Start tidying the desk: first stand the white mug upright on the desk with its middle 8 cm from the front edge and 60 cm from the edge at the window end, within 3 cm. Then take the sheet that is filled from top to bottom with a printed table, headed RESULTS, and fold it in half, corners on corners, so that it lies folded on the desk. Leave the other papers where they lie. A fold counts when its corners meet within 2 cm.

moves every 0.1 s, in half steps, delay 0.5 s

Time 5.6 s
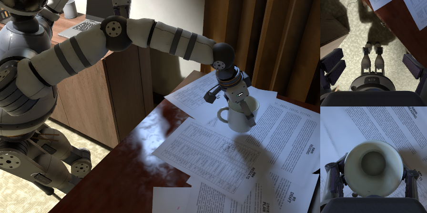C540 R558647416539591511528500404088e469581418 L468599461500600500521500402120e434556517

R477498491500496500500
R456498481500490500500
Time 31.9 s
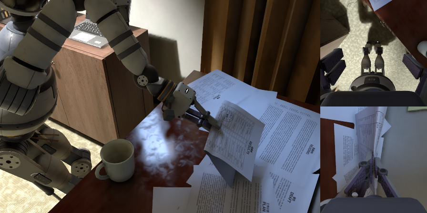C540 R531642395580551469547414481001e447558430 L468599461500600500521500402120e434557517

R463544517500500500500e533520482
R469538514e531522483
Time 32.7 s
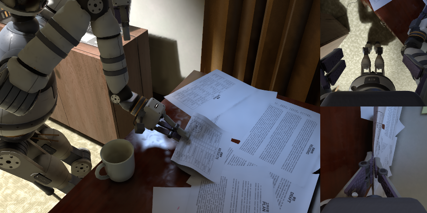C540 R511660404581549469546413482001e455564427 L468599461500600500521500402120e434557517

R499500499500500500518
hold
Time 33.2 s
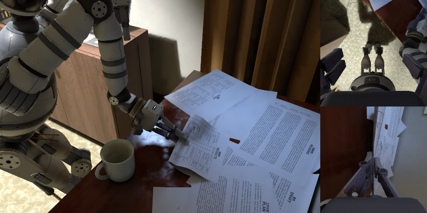C540 R510661405581549469546413482001e457566426 L468599461500600500521500402120e434557517

hold
hold
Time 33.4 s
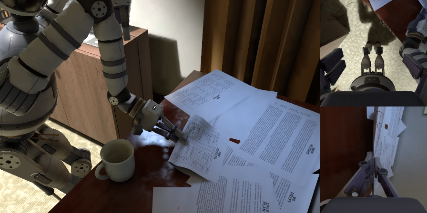C540 R510661404581549469546413482001e457566426 L468599461500600500521500402120e434557517

hold
R497500500500500503500
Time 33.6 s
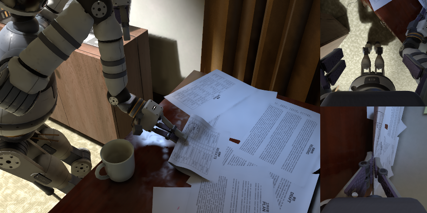C540 R510661404581549469546413482004e457566426 L468599461500600500521500402120e434557517

R491500503501500504500e500488486
R484498507504500510500e497480475
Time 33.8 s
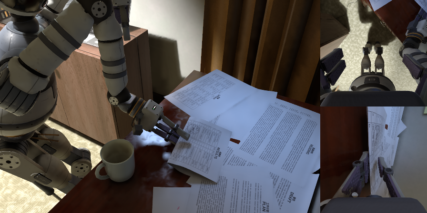C540 R510661404581549469546413482020e457566426 L468599461500600500521500402120e434557517

R472496511507500516500e495466458
R463488514508500523500e488454442
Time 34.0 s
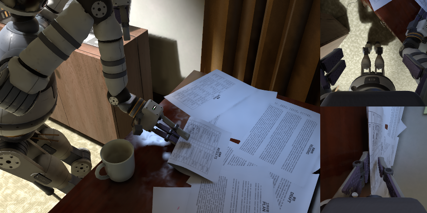C540 R510661404581549469546413482020e457566426 L468599461500600500521500402120e434557517

R460482514510500527500e475446438
R466468514510500527500e455438449
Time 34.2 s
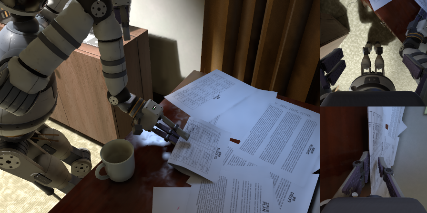C540 R510661405581550469547414482020e457565426 L468599461500600500521500402120e434557517

R474456511510500524500e464444412
R483444511510500521500e493468336
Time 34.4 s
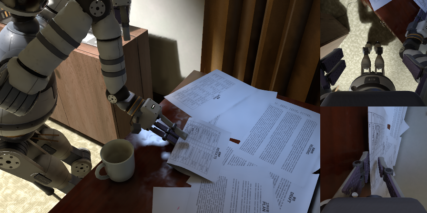C540 R507661406578555470551417480020e456562421 L468599461500600500521500402120e434557517

R489438506508500520500e513508291
R494434500507500518500e509536309
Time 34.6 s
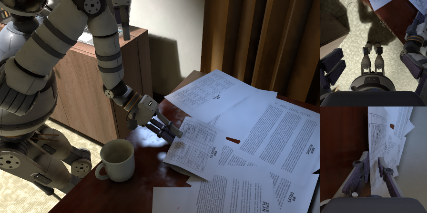C540 R503659407572563472559422477020e454556415 L468599461500600500521500402120e434557517

R496446499506500514500e501538370
R497464500504500510500e499526431
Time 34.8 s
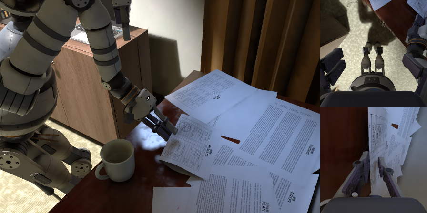C540 R500656408568568473564427475020e451553413 L468599461500600500521500402120e434557517

R499482499e500514469
hold
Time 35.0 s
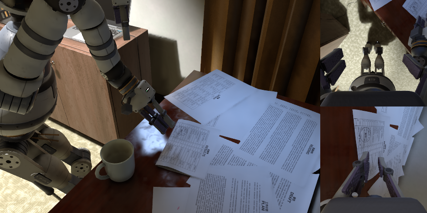C540 R498648410562575477570434472020e451549387 L468599461500600500521500402120e434557517

hold
hold
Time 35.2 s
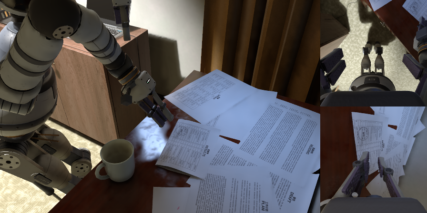C540 R498642410557579479574439471020e450553372 L468599461500600500521500402120e434557517

hold
hold
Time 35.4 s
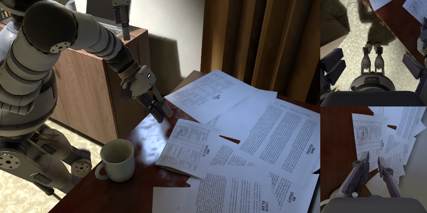C540 R497640410556580479575441471020e450554369 L468599461500600500521500402120e434557517

hold
hold
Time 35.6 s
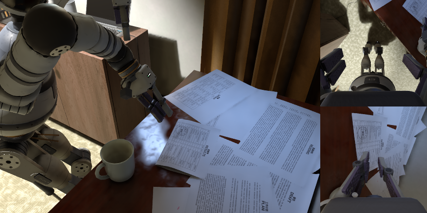C540 R497640409556580479575441471020e450555368 L468599461500600500521500402120e434557517

hold
hold
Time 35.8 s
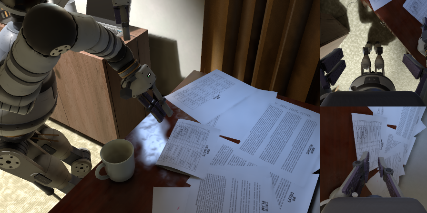C540 R497640409556580479575441471020e450555368 L468599461500600500521500402120e434557517

hold
hold
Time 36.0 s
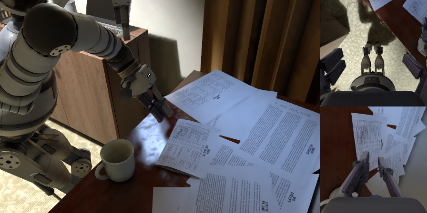C540 R497640409556580479575440471020e450555368 L468599461500600500521500402120e434557517

hold
hold
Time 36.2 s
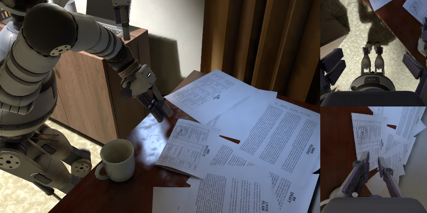C540 R497640409556580479575440471020e450555368 L468599461500600500521500402120e434557517

done
